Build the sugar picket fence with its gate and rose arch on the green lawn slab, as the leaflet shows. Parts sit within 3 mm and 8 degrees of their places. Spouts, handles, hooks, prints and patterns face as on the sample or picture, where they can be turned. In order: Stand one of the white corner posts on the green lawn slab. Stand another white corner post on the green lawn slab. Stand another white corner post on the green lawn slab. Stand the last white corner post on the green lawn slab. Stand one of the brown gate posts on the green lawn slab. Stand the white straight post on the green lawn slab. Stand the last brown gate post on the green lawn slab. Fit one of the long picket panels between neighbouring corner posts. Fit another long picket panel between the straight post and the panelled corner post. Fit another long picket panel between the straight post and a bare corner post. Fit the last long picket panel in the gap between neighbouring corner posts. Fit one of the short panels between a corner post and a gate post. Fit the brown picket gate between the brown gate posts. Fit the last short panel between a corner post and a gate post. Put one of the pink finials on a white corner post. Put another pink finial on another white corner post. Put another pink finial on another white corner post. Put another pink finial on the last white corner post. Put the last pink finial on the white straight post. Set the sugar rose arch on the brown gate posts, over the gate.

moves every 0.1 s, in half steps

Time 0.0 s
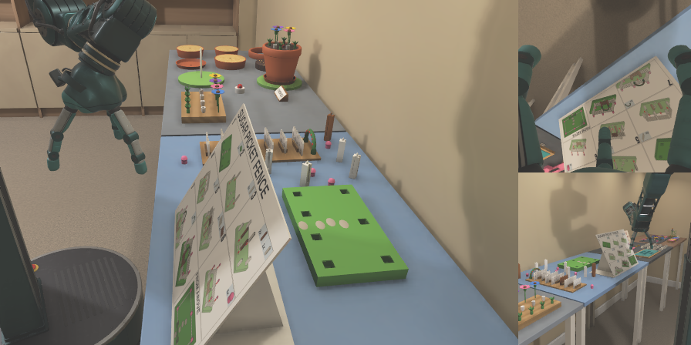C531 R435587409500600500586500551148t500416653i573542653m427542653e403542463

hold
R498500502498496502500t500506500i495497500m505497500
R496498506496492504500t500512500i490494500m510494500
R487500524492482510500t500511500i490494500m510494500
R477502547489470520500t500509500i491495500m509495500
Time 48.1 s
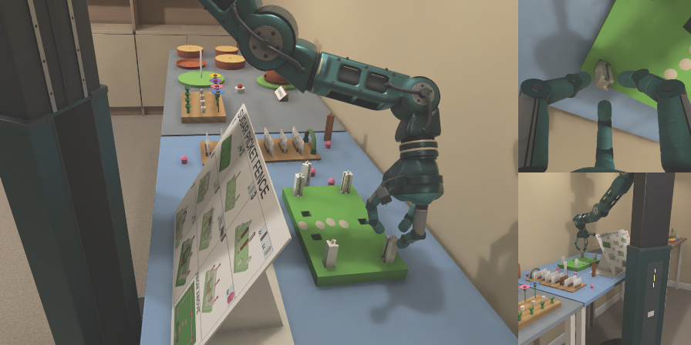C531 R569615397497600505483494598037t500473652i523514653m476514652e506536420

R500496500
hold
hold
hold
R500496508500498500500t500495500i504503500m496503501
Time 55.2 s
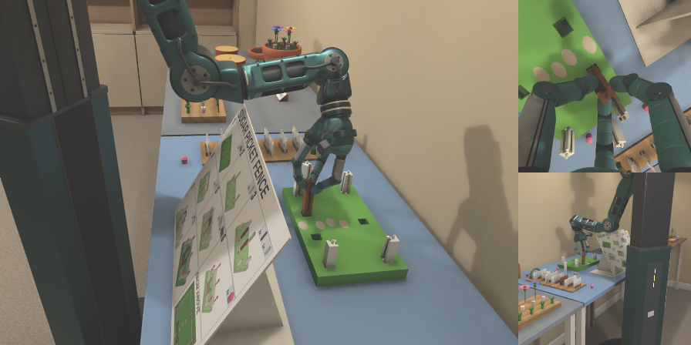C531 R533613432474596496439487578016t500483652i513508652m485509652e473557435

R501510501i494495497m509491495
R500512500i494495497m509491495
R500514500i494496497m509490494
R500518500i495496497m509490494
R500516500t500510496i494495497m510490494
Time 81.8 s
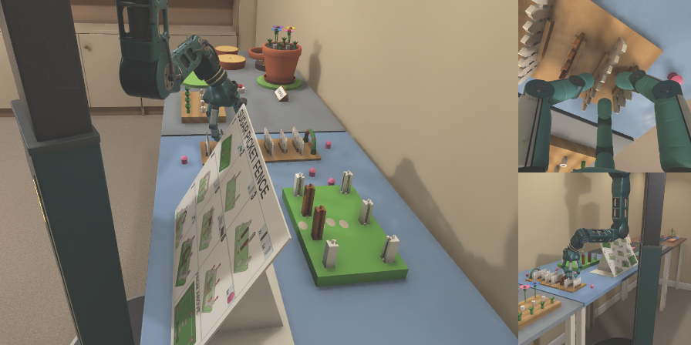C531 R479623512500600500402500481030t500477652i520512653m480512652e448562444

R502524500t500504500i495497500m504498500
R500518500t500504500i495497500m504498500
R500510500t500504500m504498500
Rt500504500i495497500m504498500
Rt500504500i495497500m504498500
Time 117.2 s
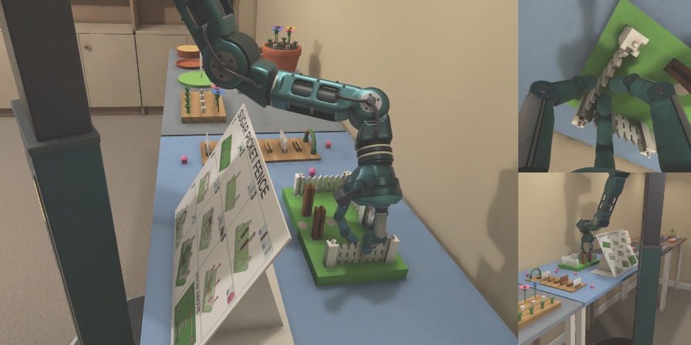C531 R554621396499600492483508598017t500481652i513508650m487508651e490551438

R486436481500504500500t500494500i508505502m492505501
R473410466502508500500
R452384450504512500500m498501501
R427366438504516502500
R401362435506518501500
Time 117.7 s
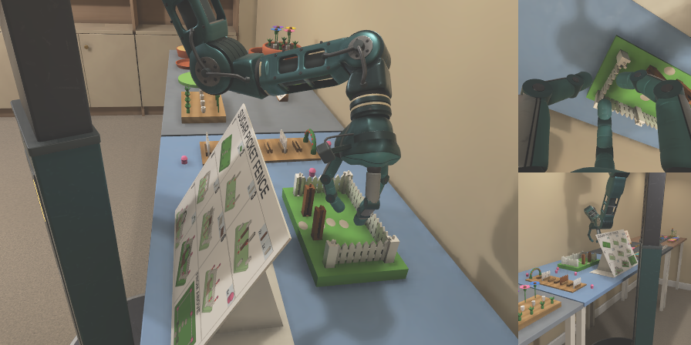C531 R544595386499600493491507599033t500475652i521512652m478513652e484553434

R383366440506518501500
R370382449506516501500
R367404459506516501500
R368428469506514501500
R367448479504514500500
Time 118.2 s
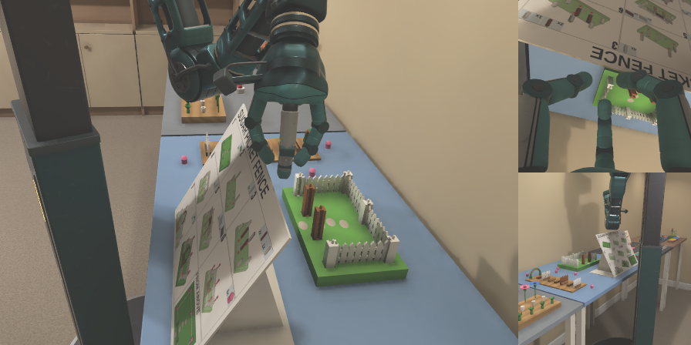C531 R512567374501600499505501600034t500475652i521512652m478513653e476554426

R370474489502514502500
R378498496502514502500
R389522503502514502500
R407540508500512502500
R431548510500508502500
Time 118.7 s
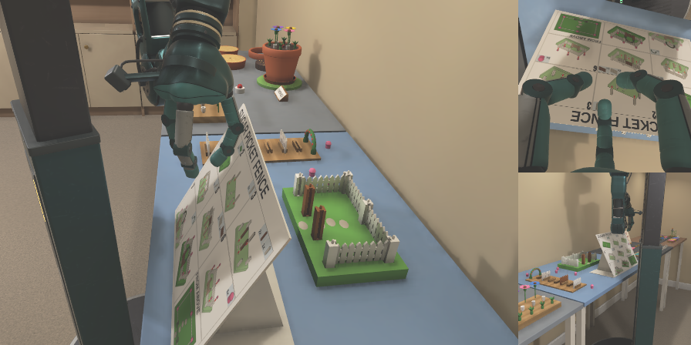C531 R480569374500600500518500598034t500475652i521512652m478513653e462558430

R455544510500506502500
R477532506
R492520501
hold
hold
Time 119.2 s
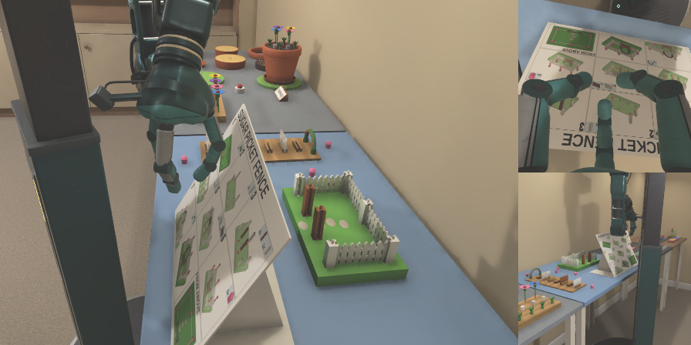C531 R475575375500600500520500598034t500475652i521512652m478513653e456560437

R500500500
hold
B500500499
B500500494
B500500485
B500500473
B500500462
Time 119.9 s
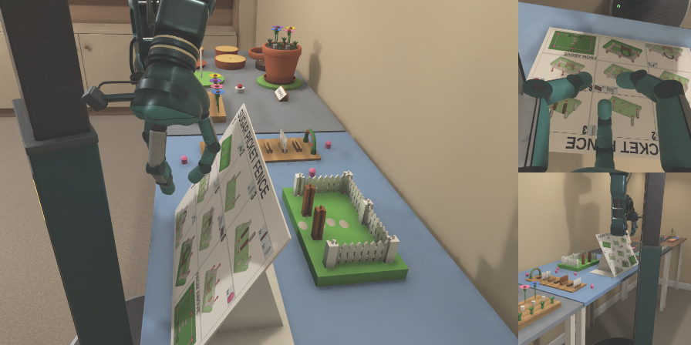C531 R473575373500600500523500597034t500475652i521512652m478513653e456560436

B500500452
R498500498 B500500443
B500500435
B500500429
B500500424
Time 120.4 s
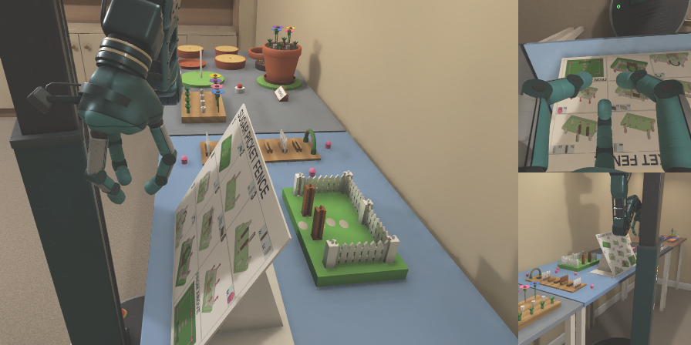C531 R458575366500600500544500590034t500475652i521512652m478513653e455560431

B500500421
B500500418
B499500417
B499500418
B500500421
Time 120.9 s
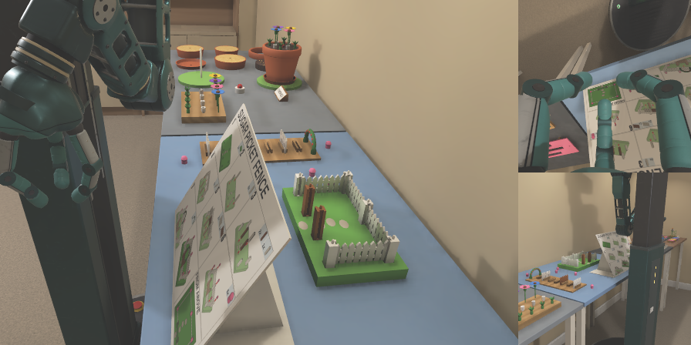C531 R435575362500600500568500573034t500475652i521512652m478513653e452560425

B500500425
B500500431
B500500439
B500500447
B499500457
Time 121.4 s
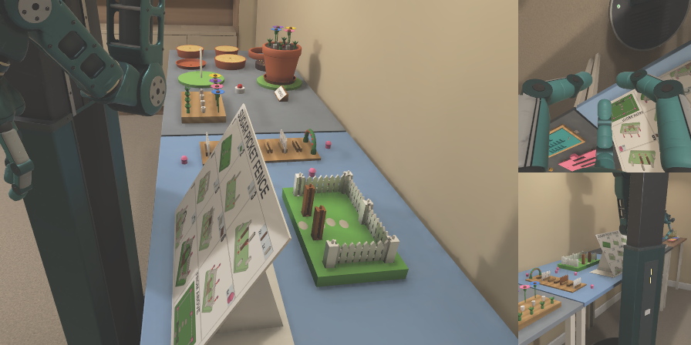C531 R417575364500600500584500555034t500475652i521512652m478513653e448560421

B499500467
B500500478
R501500501 B500500489
R503500500 B494500498
B480500501
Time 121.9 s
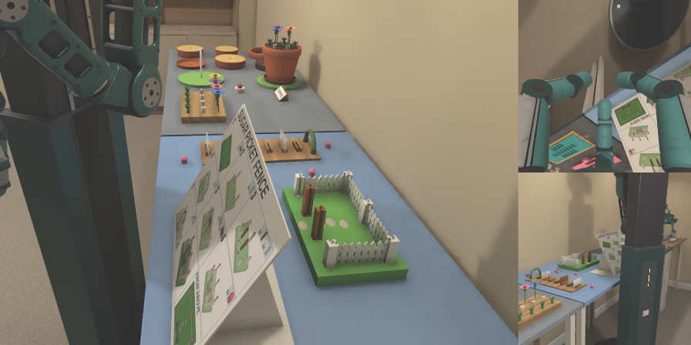C531 R411575365500600500587500549034t500475652i521512652m478513653e446560420

B464500500
B453500499
B451500498
B458500499
B474500499
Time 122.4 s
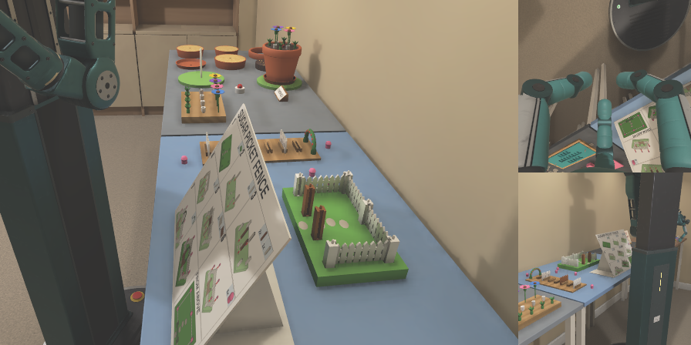C531 R388576372500600500587500549034t500475652i521512652m478513653e425560426

B490500500
B500500505
B502500514
B501500525
R494500503 B500500533
